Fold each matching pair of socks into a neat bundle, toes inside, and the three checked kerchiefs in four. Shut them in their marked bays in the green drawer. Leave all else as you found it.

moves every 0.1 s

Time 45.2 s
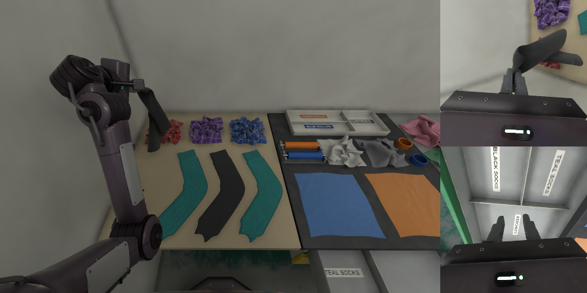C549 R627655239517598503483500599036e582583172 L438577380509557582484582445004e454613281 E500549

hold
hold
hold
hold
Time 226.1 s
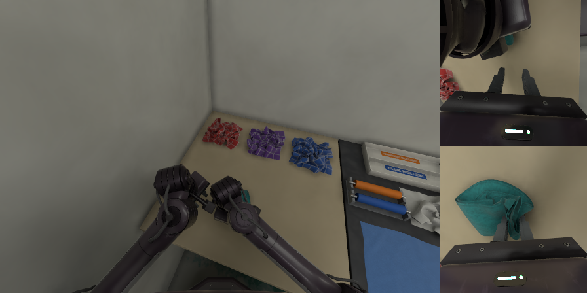C549 R508665316506599515466516407020e568626246 L485646319520595523436530429034e431626242 E500549

hold
R501497499501499500495
R501492500502498500500
R501489502502497500495
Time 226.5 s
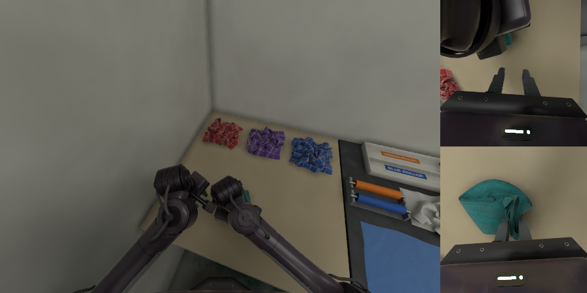C549 R508662317506598517468518407013e569626247 L485646319520595523436530429034e431626242 E500549

R502488503502497499500
R502488503503498499496
R501487502503498500500
R502487502503498500500
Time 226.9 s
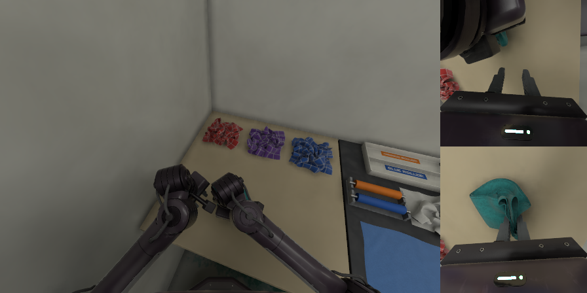C549 R509657318506598521472522407012e571625248 L485646319520595523436530429034e431626242 E500549

R502489502503498499500
R501493501502498499497
hold
R500499499500500500497
hold
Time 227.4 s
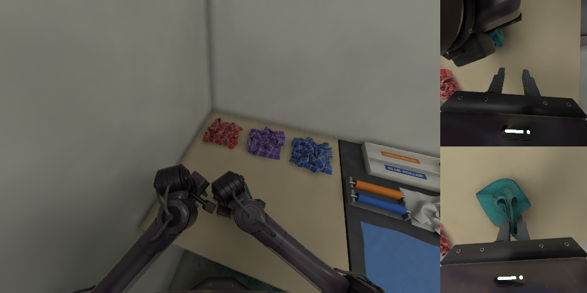C549 R510655319506597523474524407011e572625250 L485646319520595523436530429034e431626242 E500549

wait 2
R500497499 L500497499
R500492499e500492501 L500492499e502493500
R500486500e500484501 L500486499e503485499
R500480500e499480500 L500480499e503480500
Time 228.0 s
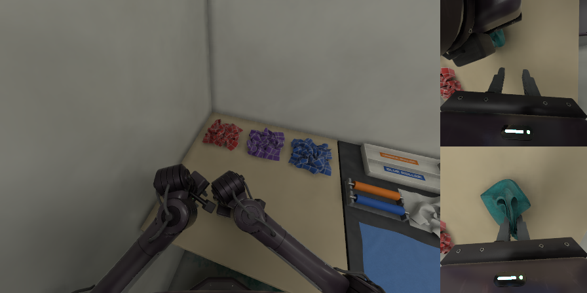C549 R509655319506597523474524407011e572625250 L485646319520595523436530429034e430626242 E500549

R500475499e499479501 L500475499e500479504
R500473499e499479502 L500473499e499479505
R500477499e499480501 L500477499e501480502
R500480499e499480500 L500480499e502480501
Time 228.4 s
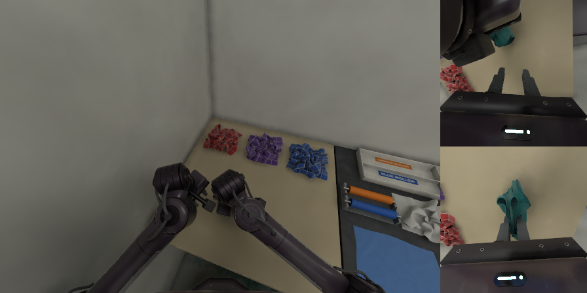C549 R509653319506597523474524407011e572625250 L485644319520595523436530429034e430626243 E500549

R500480499e499480500 L501480499e502480500
R500480499e500480500 L501480499e502480500
R501479499e500480500 L500479498e502480501
R501479499e500480500 L500478498e501480501
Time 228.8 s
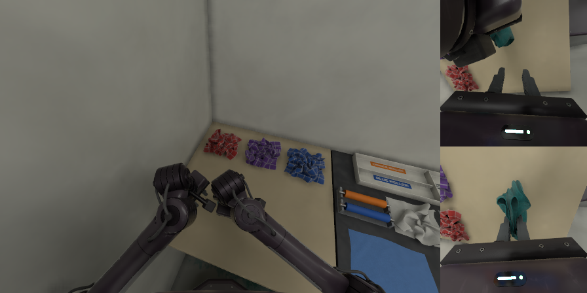C549 R509653319506597523474524407011e572625250 L485644319520595523436530429034e430626243 E500549

R500479499e499480500 L500479499e502480501
R500480499e499480500 L500480499e503480501
R500481499e500480500 L500481499e503480500
R500485499e500480499 L500485499e505481497
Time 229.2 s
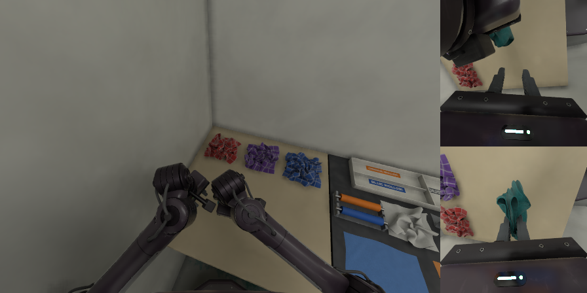C549 R510654319506597523474524407011e572625250 L485644319520595523436530429034e430626243 E500549

R500491499e500486498 L500491499e506487496
Le504496498
hold
hold
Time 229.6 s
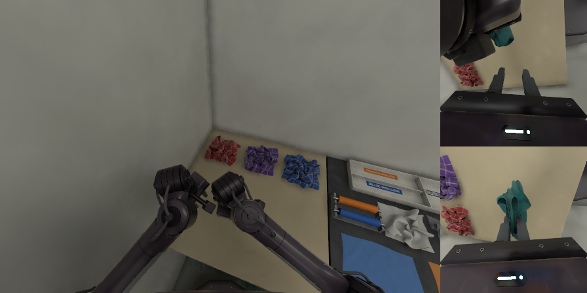C549 R509655319506597523474524407011e572625250 L485646319520595523436530429034e431626242 E500549

hold
hold
hold
B498494491
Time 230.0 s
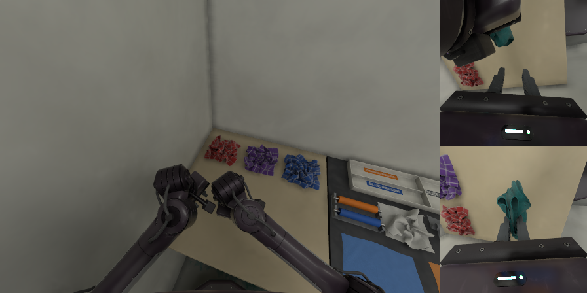C549 R509655319506597523474524407011e572625250 L485646319520595523436530429034e431626242 E500549

B495484475
L503499498500500500500 B492474457
B490468445
B489465441
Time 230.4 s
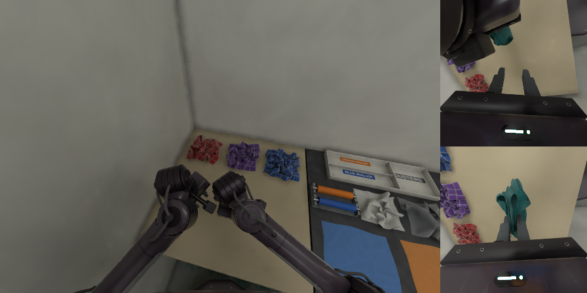C549 R511655318507597523474524407011e574625249 L486646318520595523436531429034e432626241 E500549

B489467445
B491474456
B495484473
hold
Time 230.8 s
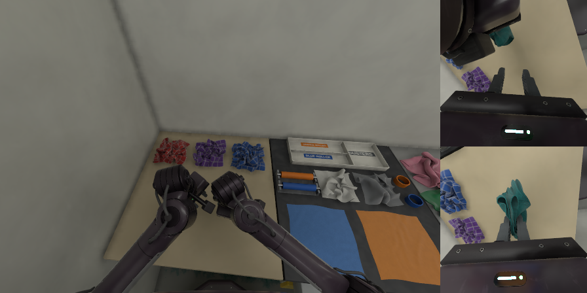C549 R508655319506597523474524407011e569625251 L483646319519595523436530429034e428627242 E500549

hold
hold
hold
hold
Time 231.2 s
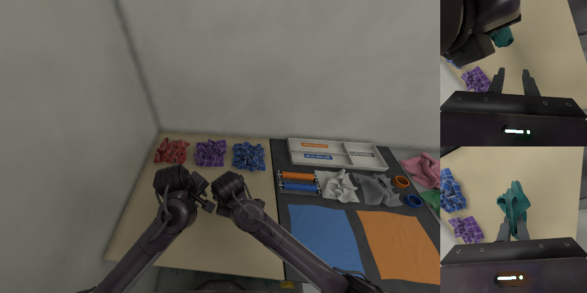C549 R510655319507597523474524407011e573625249 L485646319520595523437530429034e432626241 E500549

hold
hold
hold
L499500500
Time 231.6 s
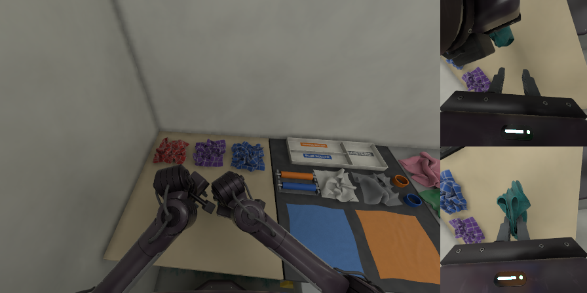C549 R509655319506597523474524407011e572625250 L485646319520595523436530429034e431626242 E500549

hold
hold
R514501492504506503500
R528503486508511505500 L500499498
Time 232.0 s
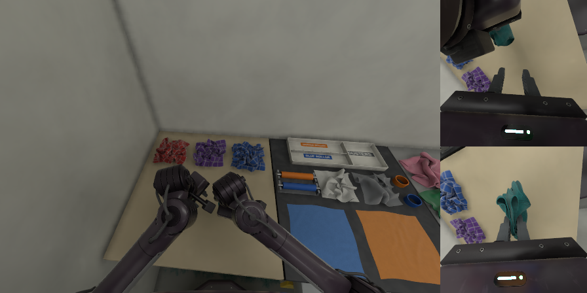C549 R512655317506597525470526408011e576625247 L485646319520595523437530429034e432626241 E500549

R534504483509513506500
R534503483509514506500
R533503484508514505500
R532504484508514505500
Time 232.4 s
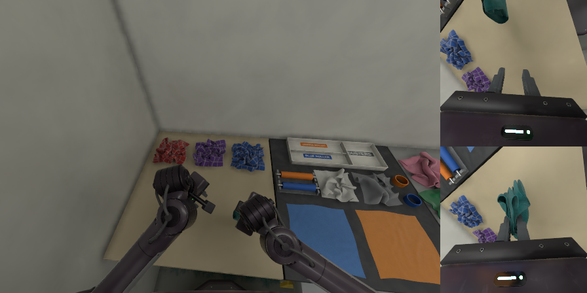C549 R526657311504593537450534420011e594618237 L485646319520595523436530429034e431627242 E500549

R532504484509513506500
R533504484509513506500
R532503484509514505500
R532504484509514505500e534463504
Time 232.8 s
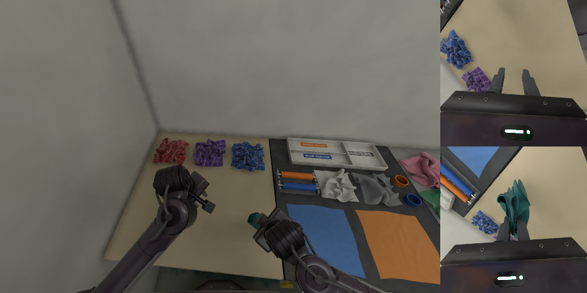C549 R540659304504588548432538437011e613603233 L485646319520595523436530429034e431627242 E500549

R534504486509513505500e524469495
R532504483508513505500e520472492
R533502483508514505500
R533503483509514505500
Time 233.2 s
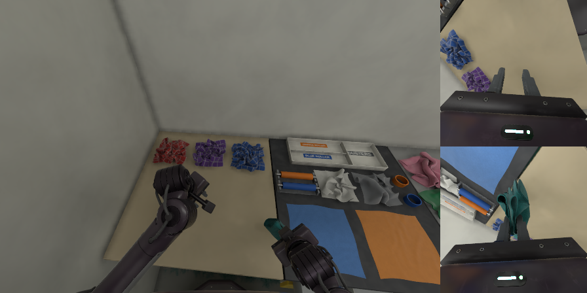C549 R555661297508581558418538458011e622589230 L485646319520595523436530429034e431627242 E500549

R533503483509513505500
R533504482508513505500
R533506476501512505500
R532508468494510504500
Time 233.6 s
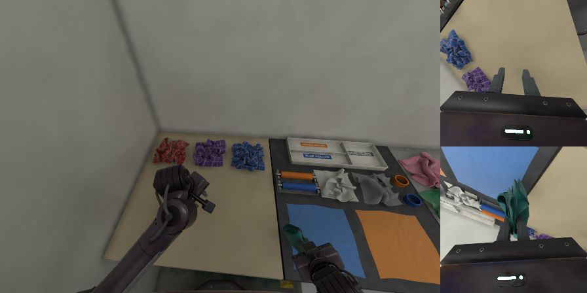C549 R570663289513577562409534477011e627577229 L485646319520595523436530429034e431627242 E500549

R531508464491509503500
R531509463491508504500
R531509463491508504500
R531508463491509504500
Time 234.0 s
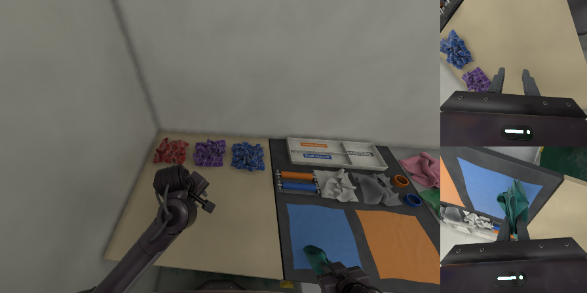C549 R584667273515585550405526485011e631558235 L484646319520595523436530429034e431627242 E500549

R530508462491509504500
R531508463491509504500
R531508462490509504500
R529510465490508504500
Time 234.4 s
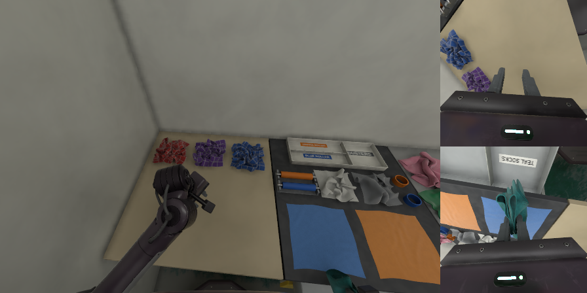C549 R598671257515592535402518495011e631544241 L484646319520595523436530429034e431627242 E500549

R524518474490507504500
R521527484490507504500
R520531489490507505500
R519531490490507505500
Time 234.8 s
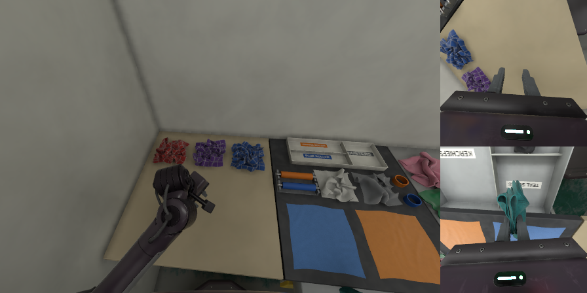C549 R608682249512597520401511503011e631544241 L484646319520595523436530429034e431627242 E500549

R518530490490507504500
R517528490490507504500
R510517493
R502504497498501501500
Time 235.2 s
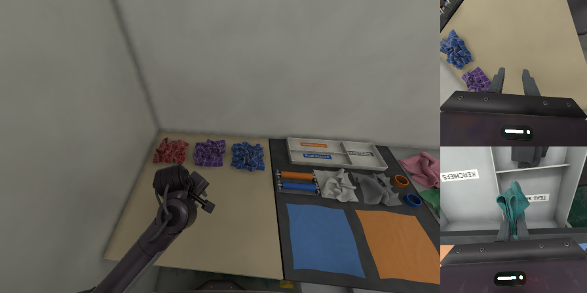C549 R615693245507599507401507510011e631551238 L484646319520595523436530429034e430627242 E500549

hold
hold
hold
hold
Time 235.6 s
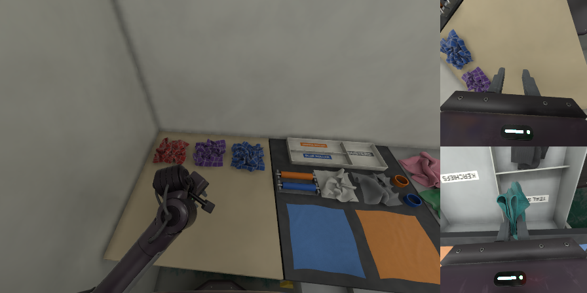C549 R615693245507600506401507510011e631550238 L484646319520595523436530429034e431627242 E500549

hold
hold
hold
hold
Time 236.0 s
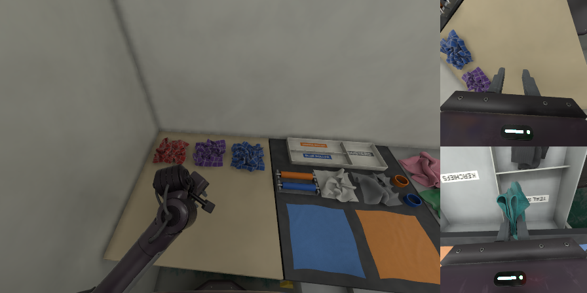C549 R615693245507600506401507510011e631550238 L484646319520595523436530429034e430627242 E500549

R500501500
R501510501499500501500
R502520503498500503500
R503524504498500504500
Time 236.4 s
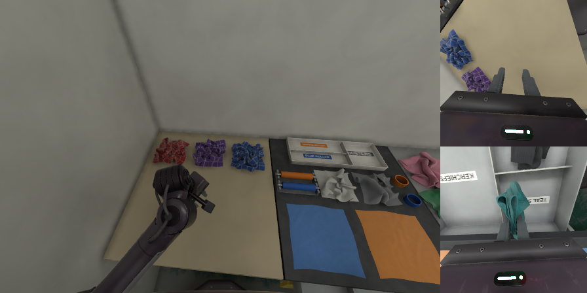C549 R616698246505600504401505510011e632555237 L484646319520595523436530429034e431627242 E500549

R503523503497500503500
R503523503497500503500
R502522504498500503500
R498520502
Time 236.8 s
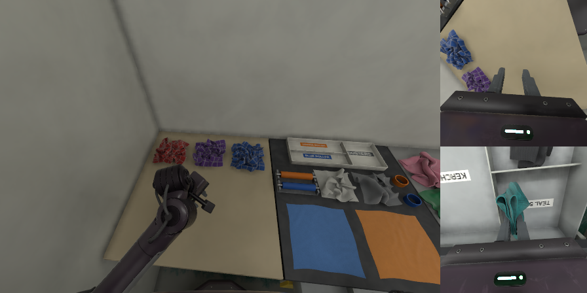C549 R617709248500600501400500510011e630565233 L484646319520595523436530429034e430627242 E500549

R494517501499500500497
R493516501
R493515500
R495508500
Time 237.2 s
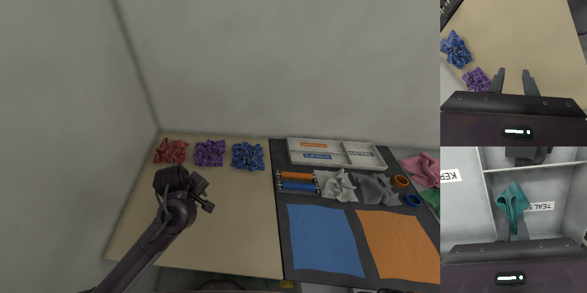C549 R615716248500600500400500509011e628574231 L484646319520595523436530429034e430627242 E500549

hold
R500499499
hold
hold
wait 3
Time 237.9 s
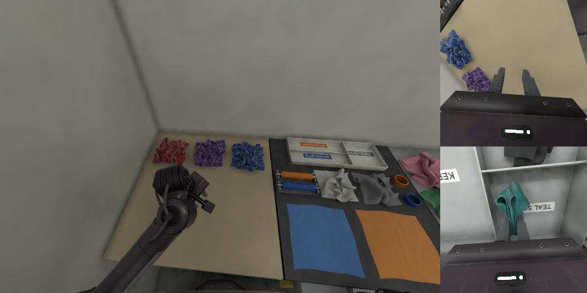C549 R615717249500600500400500509011e628575231 L484646319520595523436530429034e430627242 E500549

R494505500501500501500
R488511501
R486513502500500501500
R486512502500500502500
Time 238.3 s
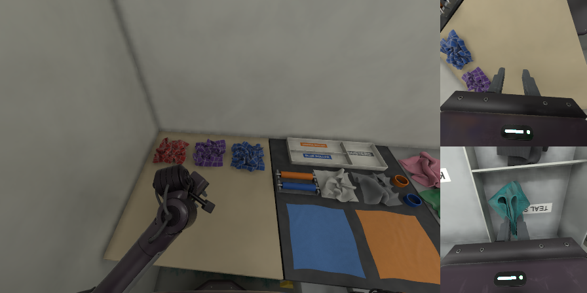C549 R611721249499600500400499509011e626579230 L484646319520595523436530429034e430627242 E500549

R487512501
R486512501500501502500
R486512501500501503500
R485511501501500503500
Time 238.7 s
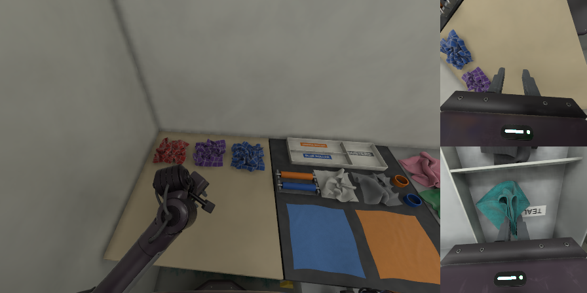C549 R605727250495600500401495510011e624586230 L484646319520595523436530429034e431627242 E500549

R485511501501500503500
R485511501501500504500
R485511502500500504500
R487510502500500503500
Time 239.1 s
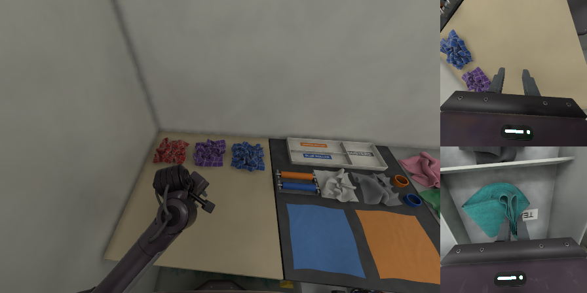C549 R599732251490599501401490510011e620592229 L484646319520595523436530429034e431627242 E500549

R491506501500500502500
hold
hold
hold
R499499499501500501530
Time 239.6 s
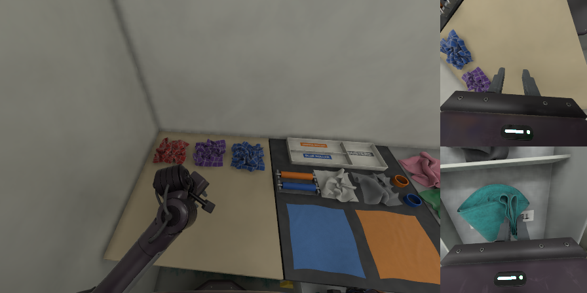C549 R597734251488599501401488509011e619593229 L484646319520595523436530429034e431627242 E500549

R497499499501500502500
R495499499500500503500
R493499500500500504500
R493499501501500505500
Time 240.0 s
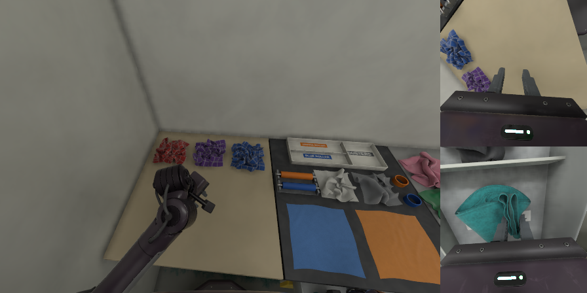C549 R595734251484599501402483509027e619594229 L484646319520595523436530429034e431627242 E500549

hold
hold
hold
hold
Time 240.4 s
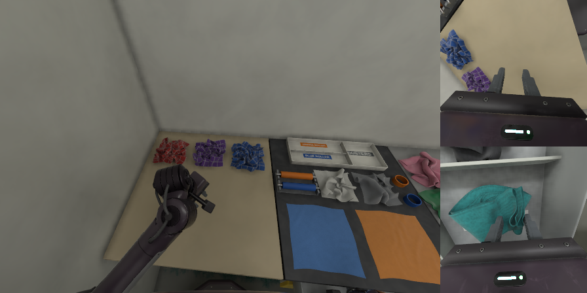C549 R594734252481598502402481509041e619594229 L484646319520595523436530429034e431627242 E500549

R499488498500500498500
R499477497499500497500
R500473497499500497500
R500473498500500497500
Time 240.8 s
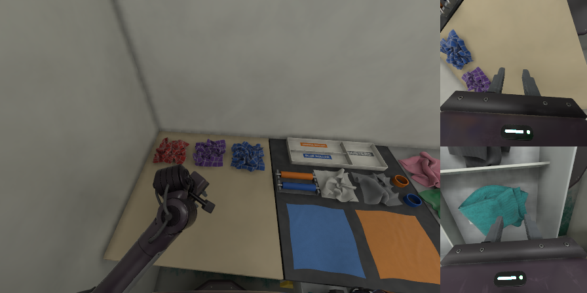C549 R595724251485599501402485509041e623587229 L484646319520595523436530429034e431627242 E500549

R501471496502500495500
R503468494504501494500
R504467492504501494500
R505468492504500494500
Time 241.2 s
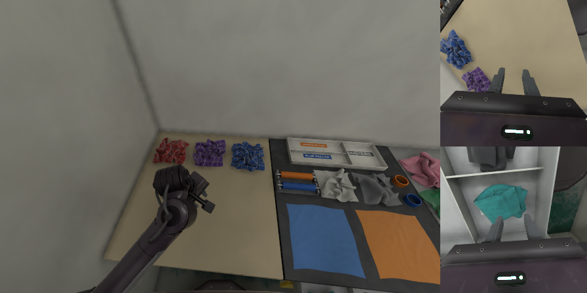C549 R596711248494600506401493510041e628573230 L484646319520595523436530429034e431627242 E500549

R504468492504500493500
R504470493504500494500
R502481495503500496500
hold
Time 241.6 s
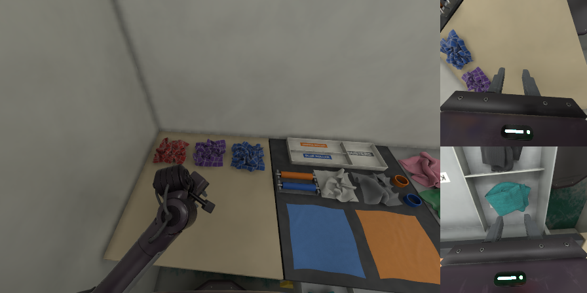C549 R598701246501599510400500509041e631563233 L484646319520595523436530429034e431627242 E500549

hold
hold
R495490503501506499494
R490480506502511497500
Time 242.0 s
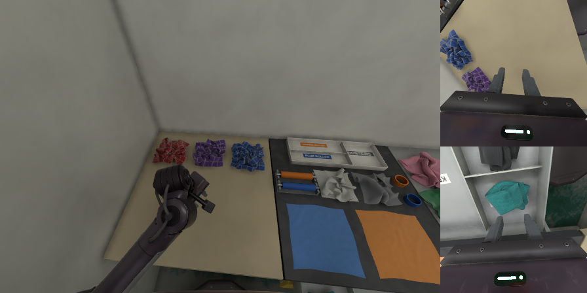C549 R596698247503599511401501515041e631562234 L484646319520595523436530429034e430627242 E500549

R488477506503512495500
R488477505503513495500
R489477505502513496500
R489477506502513496500
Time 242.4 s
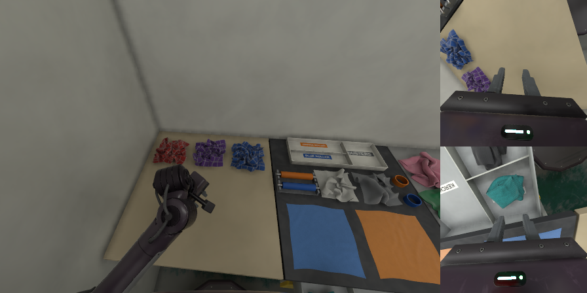C549 R592688250512598513406507534035e632557236 L484646319520595523436530429034e431627242 E500549

R489477506503513496500
R489478508503511495500 L499499500501501501500
R487483517503502494500 L496500504503505503500
R486488527503494492500 L494500509506508506500
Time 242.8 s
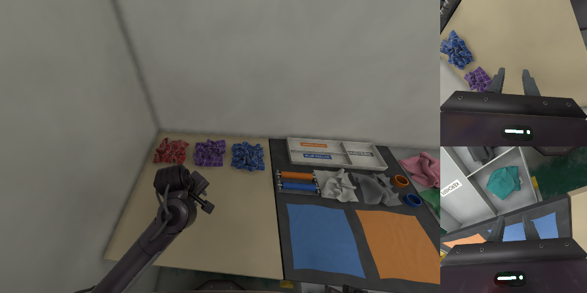C549 R587679256521596516411513543035e632556237 L484646321518595525432530433034e430626242 E500549

R485490532502490491500 L493500511507510508500
R485491533502489492500 L493500511507511508500
R485490533502489492500 L493500511507511508500
R486490532503489491500 L493499511508511508500
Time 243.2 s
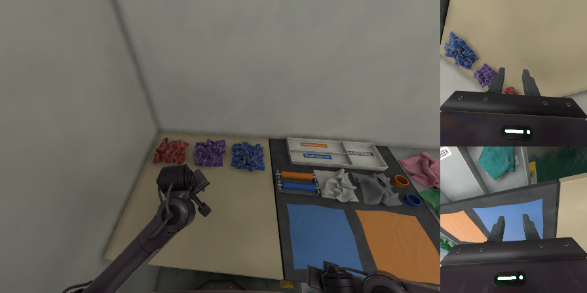C549 R581675271530592524407523529035e630567234 L481646326511594533419527449034e427626244 E500549

R486490533503489491500 L493499511508510508500
R485490532502490492500 L494499511507510508500
R485490532502490492500 L493499512507511508500
R485490533503490491500 L493499512507511508500
